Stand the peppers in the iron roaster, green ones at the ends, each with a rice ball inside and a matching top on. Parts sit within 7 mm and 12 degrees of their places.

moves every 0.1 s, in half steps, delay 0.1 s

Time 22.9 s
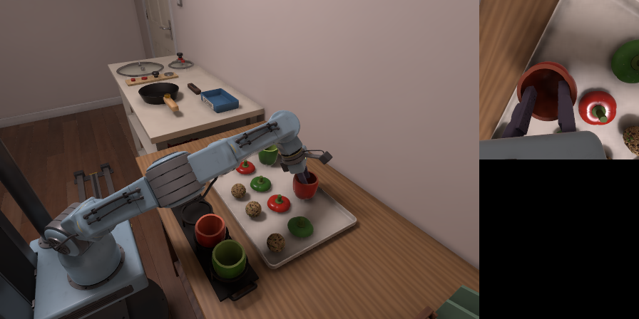C537 R551632395543589486468500405037e467586349

R500500500
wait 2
R500488500
R500476500
R500462500e496490508
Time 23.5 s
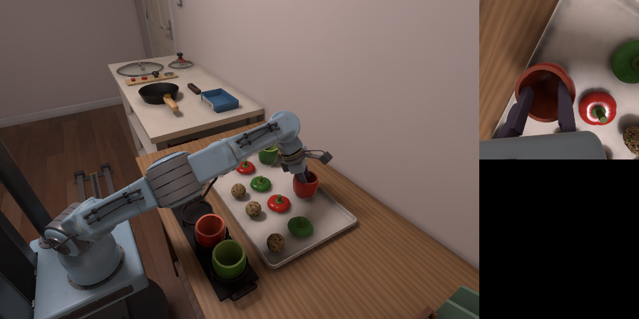C537 R551631395543589486468500405038e467585349

R496454500500498500500e492486506
R476454493500496500500e479474489
R453460483500494500500e462462468
R427468472500490500500e445454443
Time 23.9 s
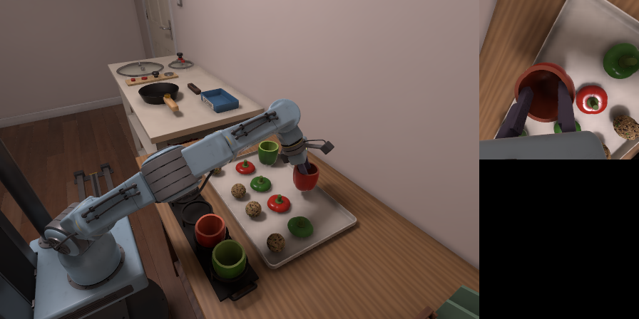C537 R547622394543589487470500404039e462580347

R410478469500488500500e434454430
R400484466500486500500e426456426
R398490466500484500500e424462428
R398494464500484500500e422468430
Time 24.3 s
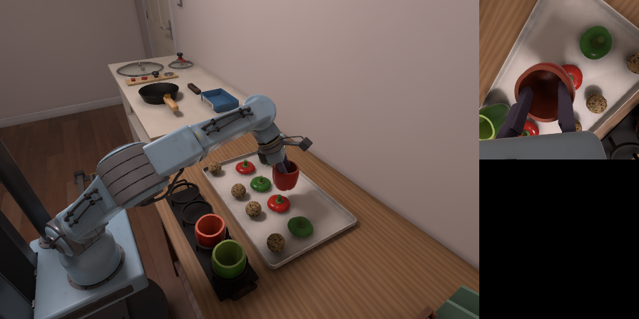C537 R528617387545589491480500402039e446570331

R396496464500484502500e420474431
R398498464500482502500e420482433
R400500466500482502500e420490433
R398502464500484500500e420498433
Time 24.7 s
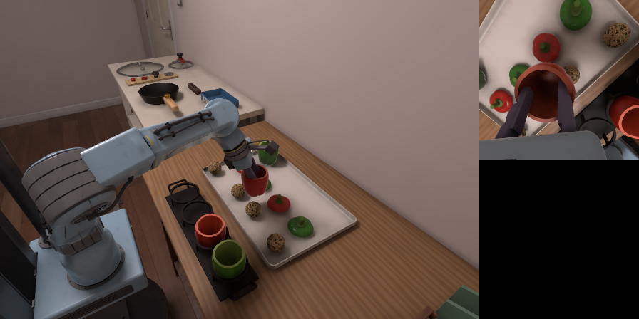C537 R506617380545589497493500400039e429566317

R398504464502484500500e422506432
R400506464502484502500e426514434
R400508464500486502500e427520436
R412514469500490500500e439526443
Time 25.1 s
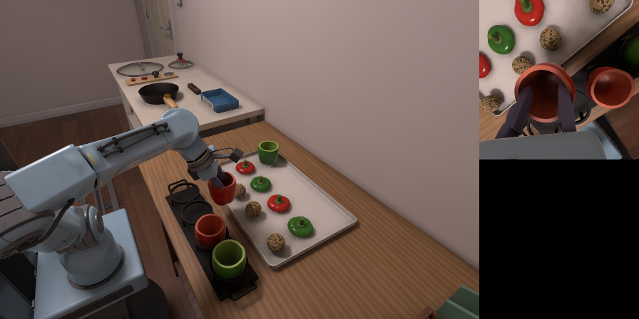C537 R483618372545589503505500400039e412568303

R429522476500492500500
R459534486
R488542495
R500542498
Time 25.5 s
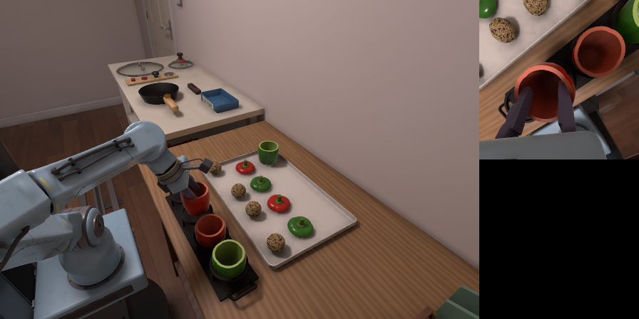C537 R471623368545589504510500400039e407572296

R500536500
R500526500
R500516500
hold
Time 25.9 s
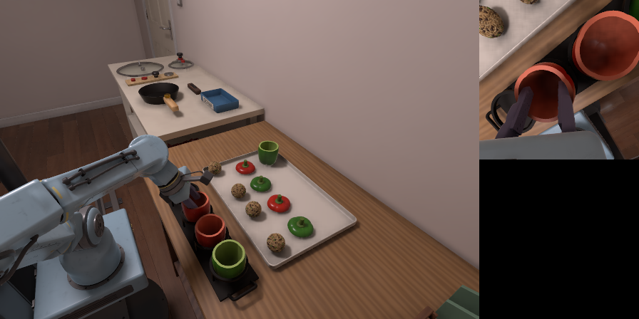C537 R471630368545589504510500400039e409574296

R500502500
hold
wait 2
R500500502
R500502502
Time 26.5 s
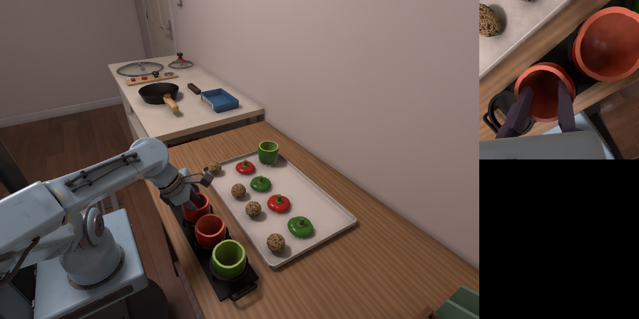C537 R471631368545589504510500400039e409574296

R500504502
hold
R500502500
R498500500500500500490
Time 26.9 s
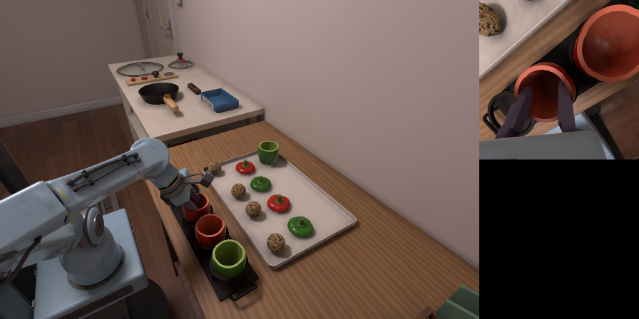C537 R471632369545589504510500400039e410574296

R500500500500500502490
R500500500500500500490
hold
R500500500500500500504
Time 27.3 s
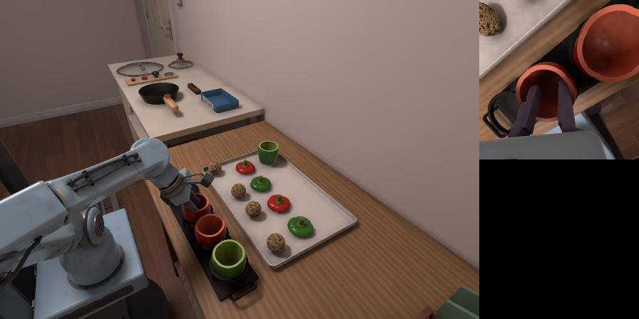C537 R471632369545589505510500400027e410574296

hold
hold
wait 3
R496494502
R492486504
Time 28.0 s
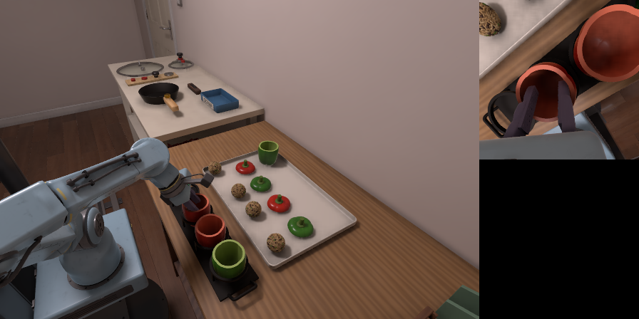C537 R471632369545589505510500400031e409574296

R484472503
R482462503
R495462518
R514468537
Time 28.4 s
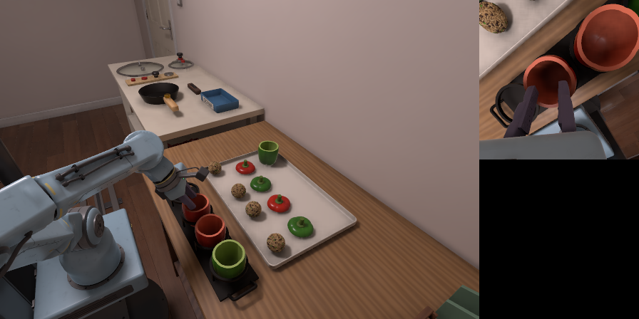C537 R468625370545589505510500400031e407571297

R535474560500498500500
R550480575
R560488581500498500500
R562492582500498500500e570478576
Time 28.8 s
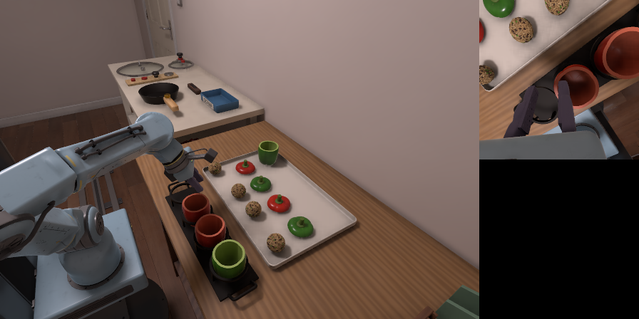C537 R476620383545589505510500401031e418564311

R562494580500496500500e570486574
R562496580e566492576
R562498580500498500500e564498576
R564498580500496500500e564504576
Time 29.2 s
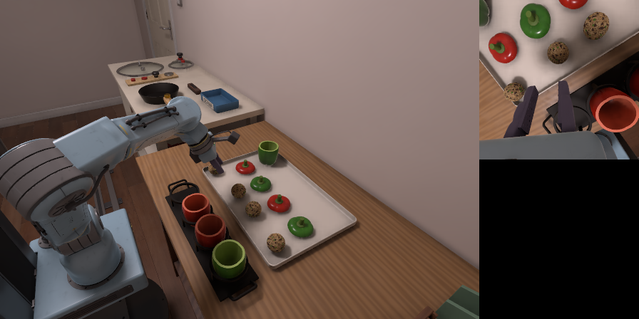C537 R490619400544590505512500401031e433562328

R566500580e566512574
R566502580e566520574
R566504580500498500500e566524574
R566506578500496500500e562528574
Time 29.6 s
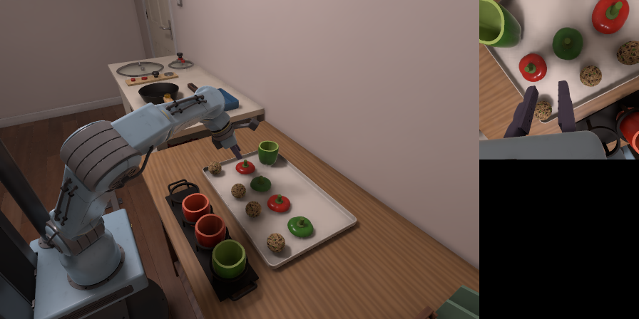C537 R504619417544590506514500401031e447566344

R566508576e558534573
R564510574e554538575
R558514565500498500500
R551520553
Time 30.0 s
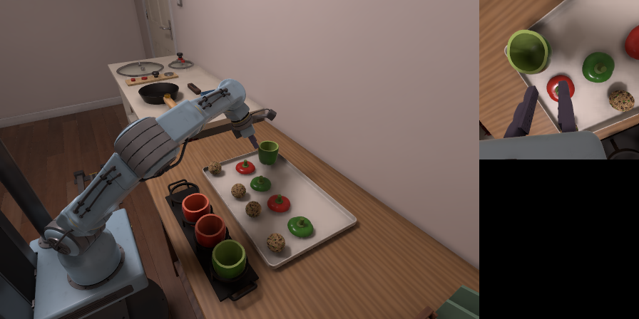C537 R518620434544590507515500401031e458573360

R536526530
R519526511
R508516498
R504508500
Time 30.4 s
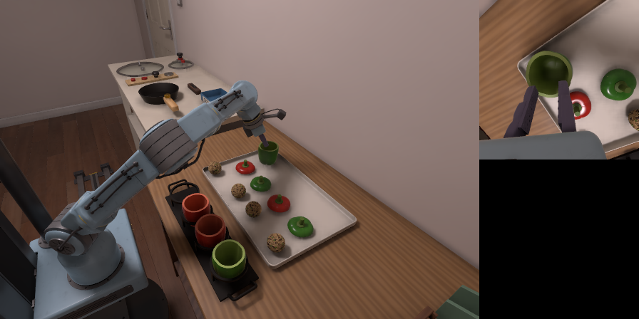C537 R524625439543590507516500401031e462577365

hold
hold
R506510500
R512520501
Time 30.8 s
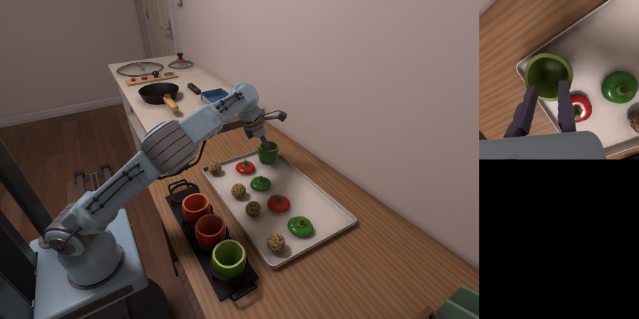C537 R525626439544590507516500401031e462578365

R514528503
R514528503e518522499
R512522503e514518499
R508514500500500500509
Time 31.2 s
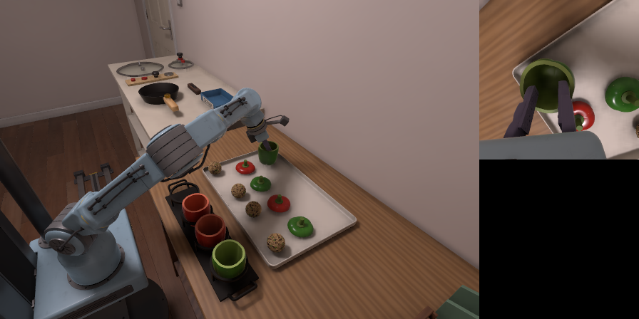C537 R528631440544590507516500401031e466582366

hold
R500502500
hold
hold
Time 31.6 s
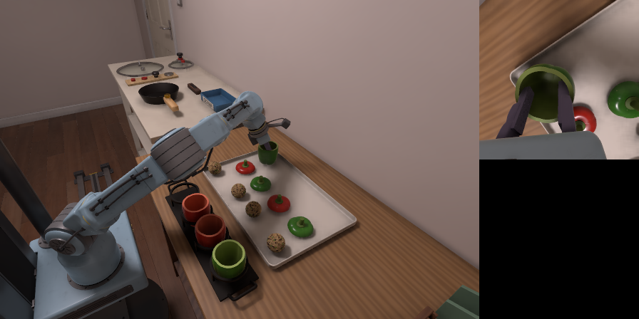C537 R528633440544590507516500401038e466582366

hold
R500488500
R500476500
R500462500
R496454498
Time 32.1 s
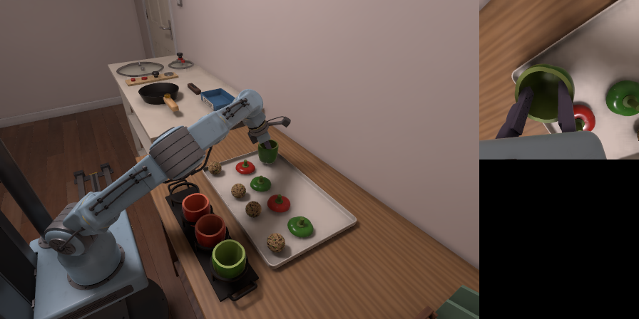C537 R528629440544590507516500401039e464580366

R481454485500498500500
R460460470500496500500e470468458
R439470450500496500500e460462434
R421478440500494500500e448456421
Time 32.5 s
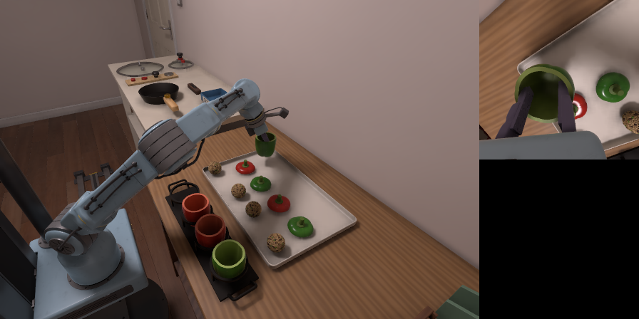C537 R522620435544590508518500402039e458573359

R415484435500492500500e439458416
R414490433500492500500e435462416
R414494433500492500500e434468418
R412496433500492500500e432474420
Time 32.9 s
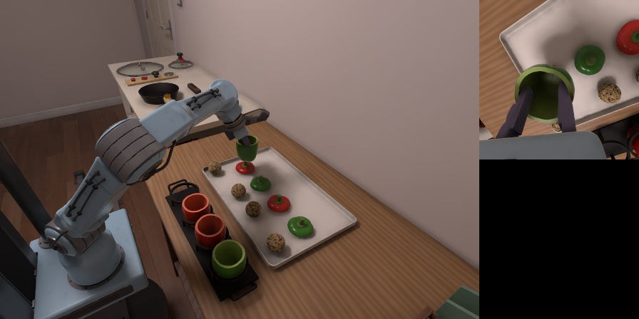C537 R504617421544589510524500403039e444565341

R412498433500492502500e432484420
R414500433500492502500e434492420
R416502433500492500500e438500418
R414504433500492500500
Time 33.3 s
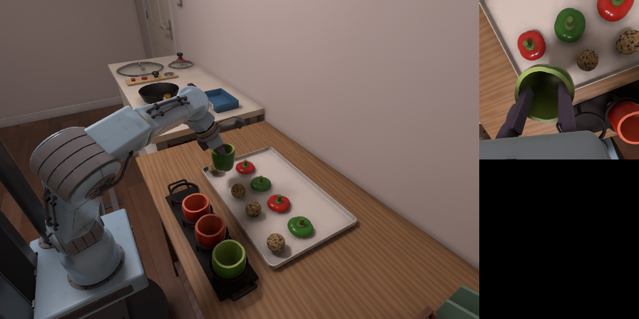C537 R485617407543589513530500405039e430563324

R414506433500494502500
R417510435500494502500
R427514442
R441522453500496500500
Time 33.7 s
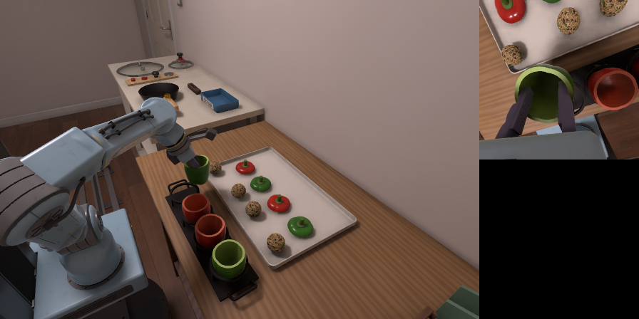C537 R467619393542590515535500406039e418567307

R466532472
R489542489
R500544500
R500538500
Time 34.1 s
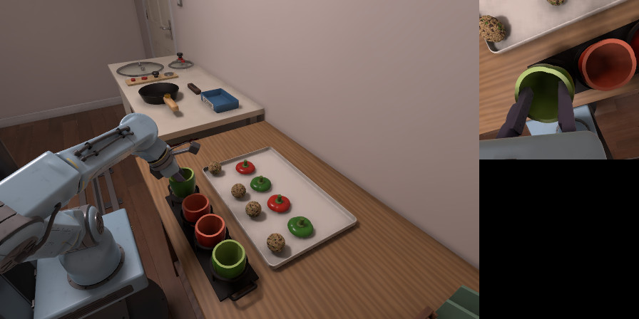C537 R461626388542590516536499407039e417570303

R500526500
R500516500
hold
R500502500
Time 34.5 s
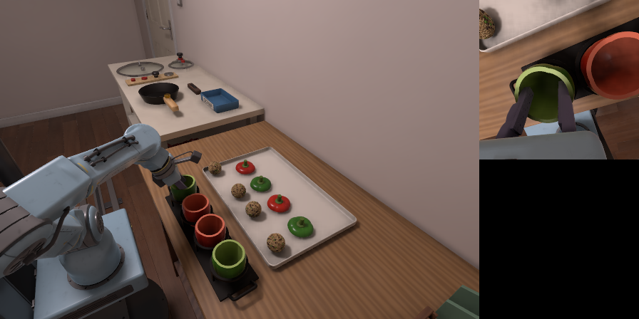C537 R461631388542590516536500407039e419570303

hold
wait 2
R500500502
R500502502500500500490
R500502502500500500490
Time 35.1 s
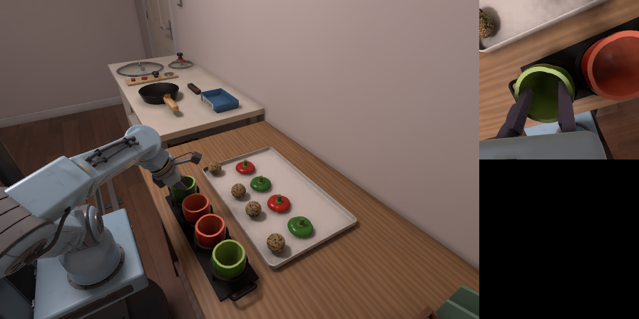C537 R461632389542590516536500407038e419570304

R500500500500500500490
hold
R500500500502500500504
hold
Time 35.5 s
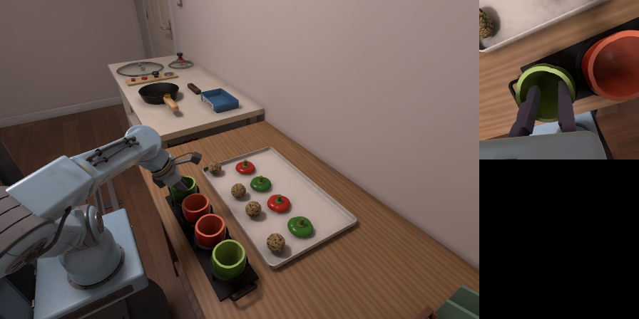C537 R461632389542590516536500407029e419570303

R500500500500500500500
hold
hold
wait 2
R496494502
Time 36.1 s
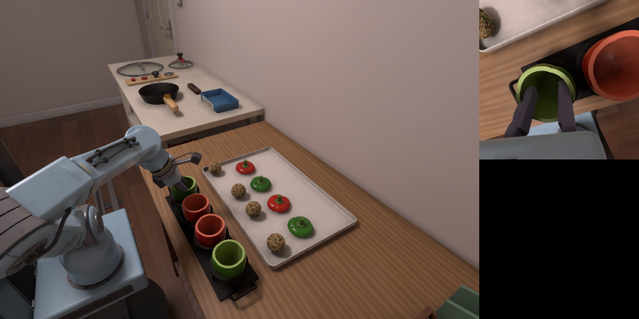C537 R461632389542590516536500407032e419570303

R490486501
R484472499
R484464499500500502500
R499466518498504508500
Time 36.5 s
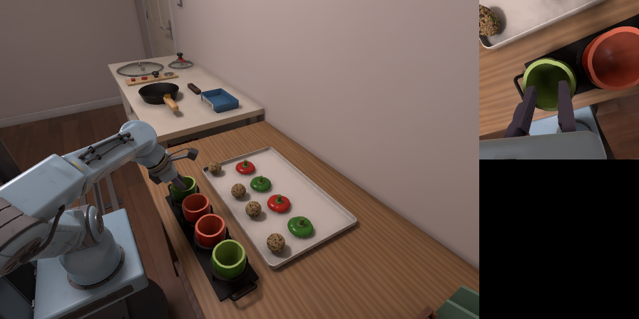C537 R458626389541590516536500407032e416570303

R520474543497510514518
R534484564495514522500
R544492571492516528500
R546500573492518528500
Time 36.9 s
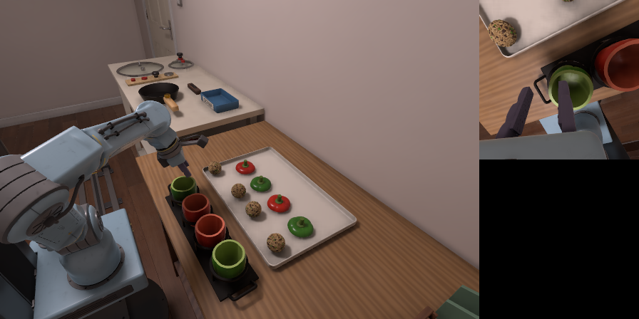C537 R464622401528596509527501404050e425562320

R542504568494518528500e563488598
R540510566494518528500e561498592
R540516564495516526500e559506587
R537522558495514522500e554510579
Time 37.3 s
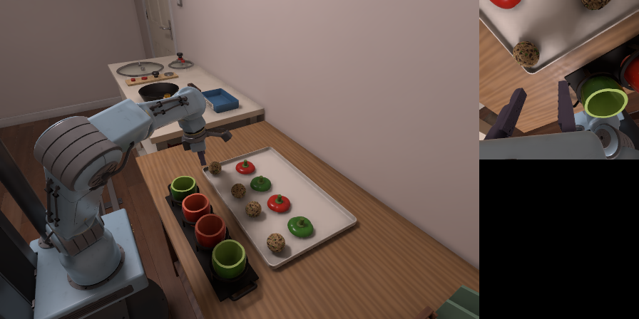C537 R474624416509600502513501401050e438561340

R530534544495512516500e551518559
R519538527497508510500e542522534
R507538512
R500524502
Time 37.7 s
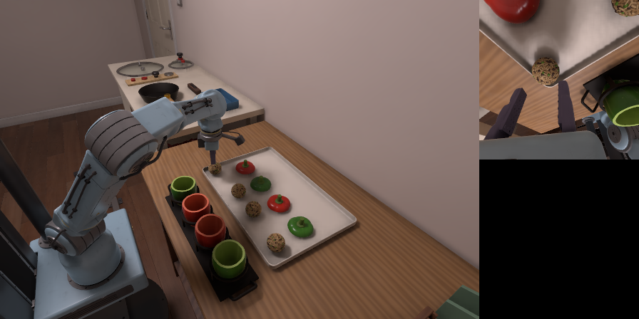C537 R478632422500600500507500400050e447565349

R500512500500500500500
hold
hold
hold
R500506500
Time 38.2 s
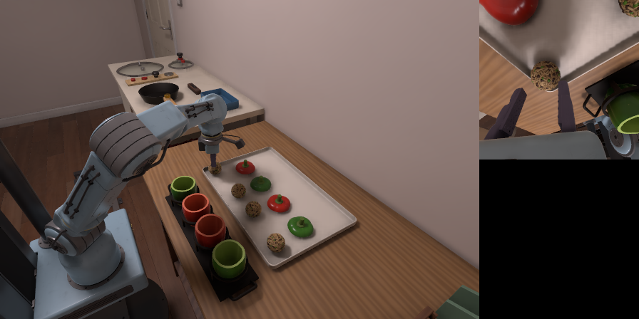C537 R478634422500600500507500400050e447565349

R500514500
R500516498
R500514500
R500510502
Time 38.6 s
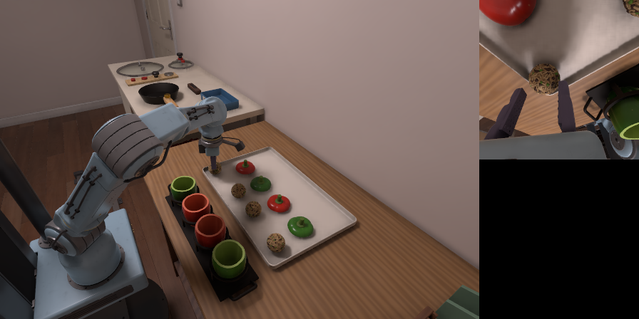C537 R478636422500600500507500400050e448566349

R500504506
hold
hold
hold
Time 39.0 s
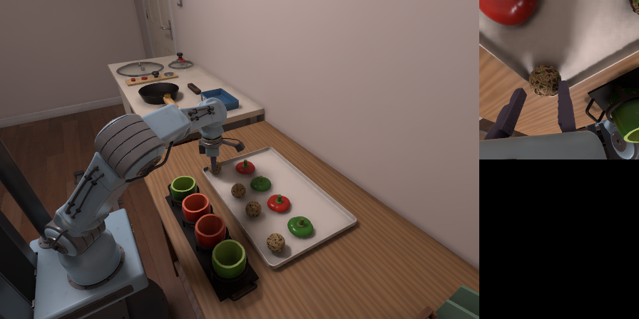C537 R478637423500600500507500400050e449566350

R500500500500500500484
hold
hold
hold
hold
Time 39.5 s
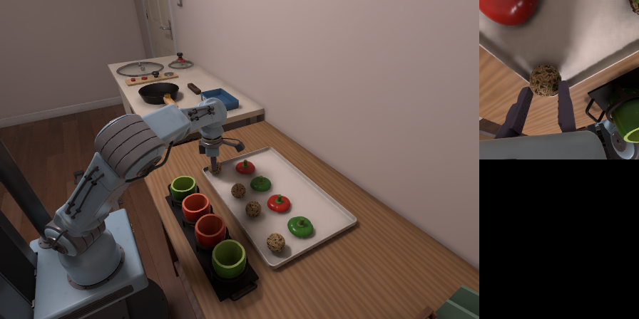C537 R478637423500600500507500400038e449566350

hold
hold
R500500500500500500495
hold
hold
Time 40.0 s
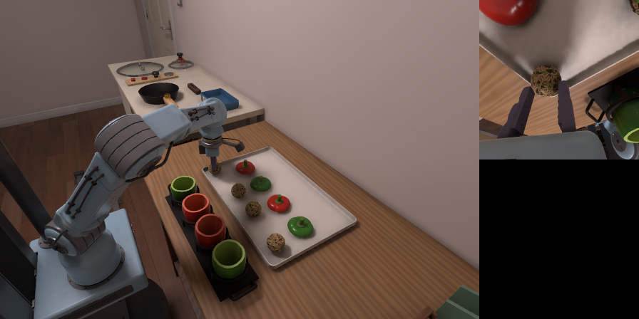C537 R478637423500600500507500400037e449566350

hold
hold
R500488500
R500476500
R500462500
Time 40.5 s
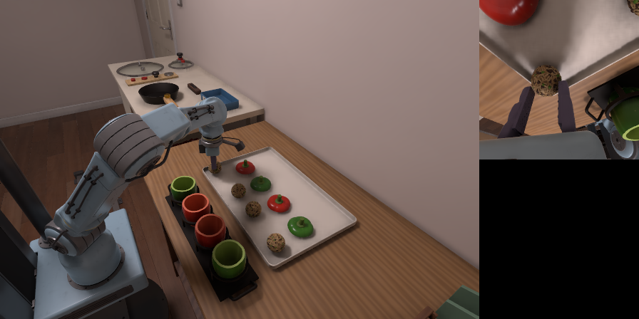C537 R478635423500600500507500400037e448565350

R498454496
R487452481502500500500
R478452463504502500500
R465456442506502500500e458488432
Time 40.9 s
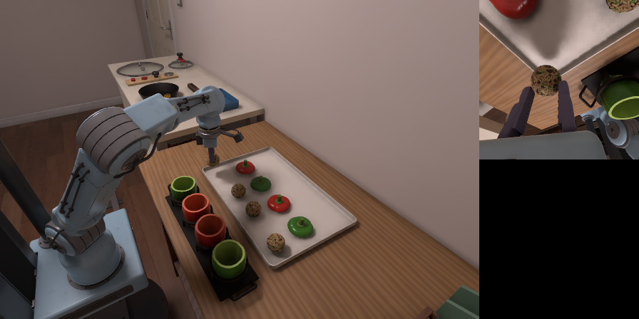C537 R476624419500600501507501400037e440561346

R458460428508504500500e461502410
R456464419508504502500e449504405
R452468419508504502500e439504410
R452478419508504500500e439510410
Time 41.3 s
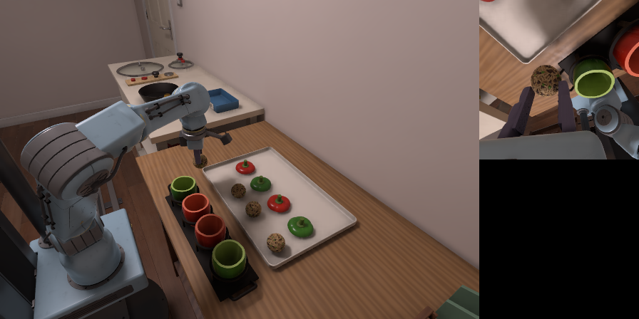C537 R466616402500600508504508400037e429561326

R454488421508504500500
R465506438506504502500
R476524457
R487540479
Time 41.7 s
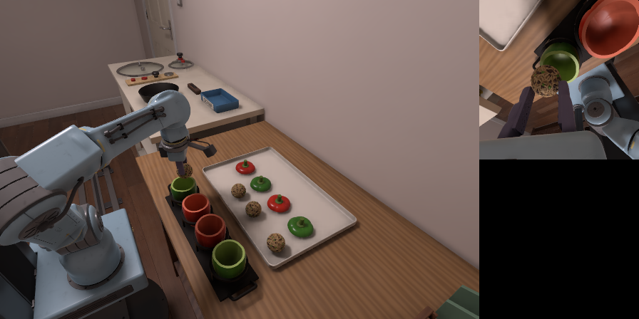C537 R458617389500599512502512401037e420565311

R496548494
R500542500
R500528500
R500512500
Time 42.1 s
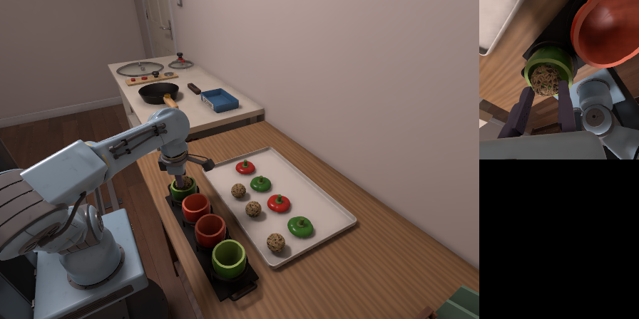C537 R457626388499599512502512401037e422568309

hold
hold
R500506502502500498500
R500512502
R500510498
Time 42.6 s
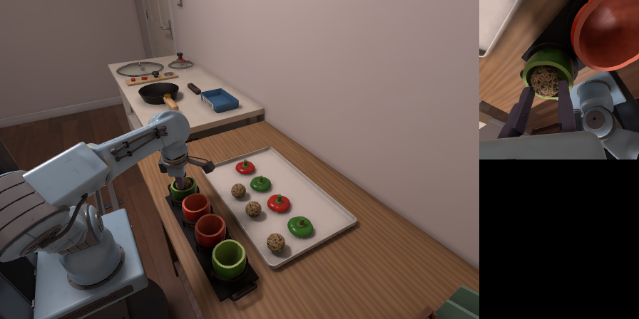C537 R457627388500599513502513401037e423568309

R500504496498500500500
R500504496486500499500
R500506500476500499500
R500502502482500499500
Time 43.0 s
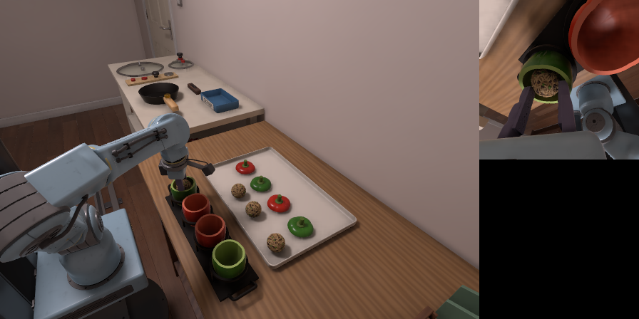C537 R457629388500600506502506400037e423565314

hold
hold
R500500500
R500502500
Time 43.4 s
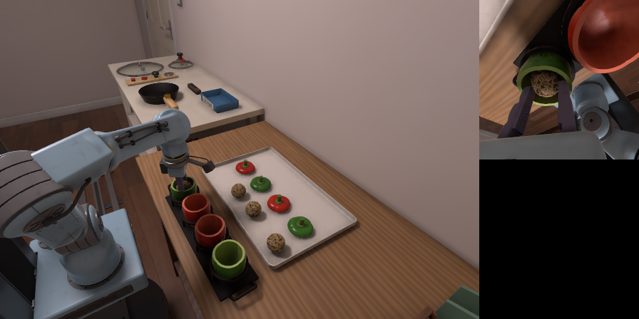C537 R457629388501600501502501400037e422563315

R500510500
R500518500
R500520500
R500516500
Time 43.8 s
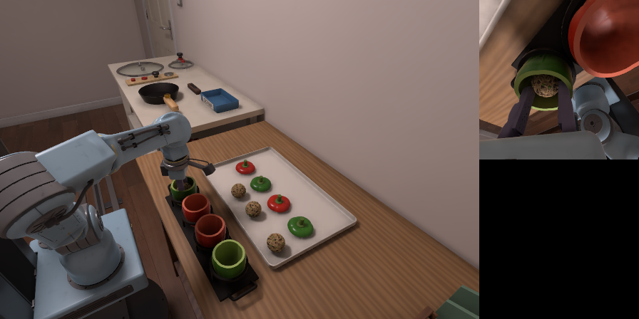C537 R458632388501600501502501400037e424564315

R500508500
R500504500500500500510
R500502500500500500505
hold
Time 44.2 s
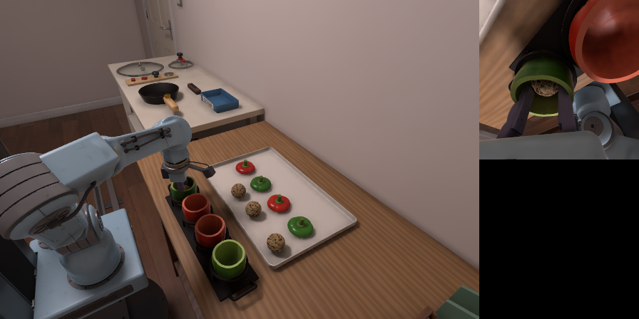C537 R457633388500600501502501400040e424564315

hold
R500500502500500500493
hold
R500500500
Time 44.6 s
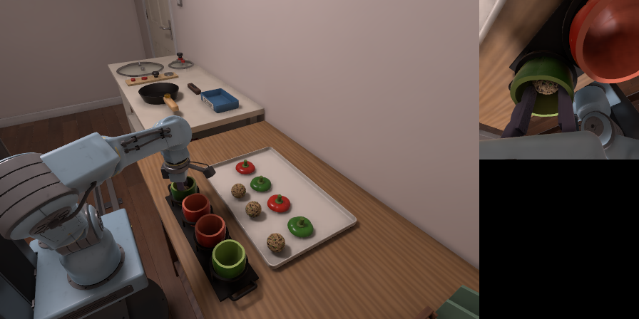C537 R457633388500600501502501400033e424564315

hold
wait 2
R500490502500500500503
R500476504
R500462502
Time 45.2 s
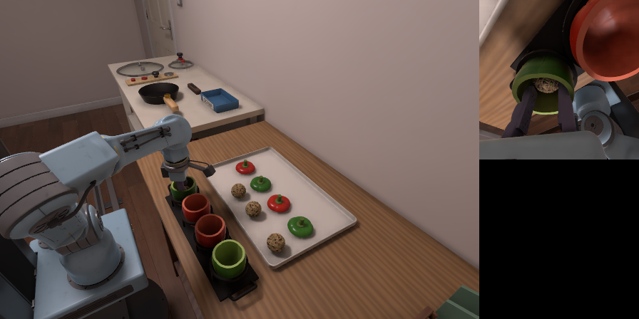C537 R457631388501600501502501400036e424564316

R502454502
R516456503500504500500
R534466504498508500513
R560480507498510502500
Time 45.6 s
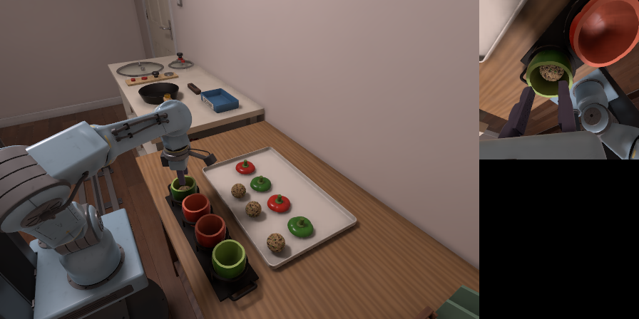C537 R461622389501600500499500400043e422562318

R582492511500514502500
R594506511500518500500
R596514511500518498500
R594522511498518500500
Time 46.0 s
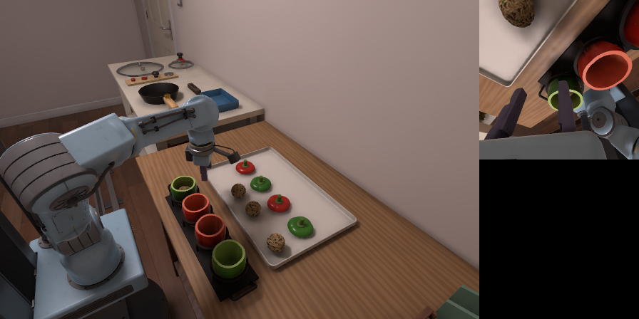C537 R480622391500600500487500401049e431562326

R592530509498518500500
R576534508500514498500
R554536505500508498500e548532509
R530536502500504500500
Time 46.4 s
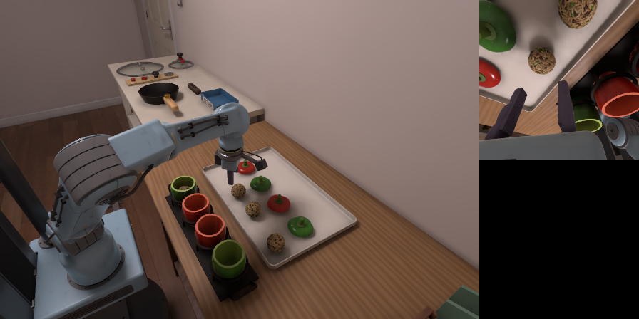C537 R496629392500600499477499403049e444568331

R510532501
R500518500
hold
hold
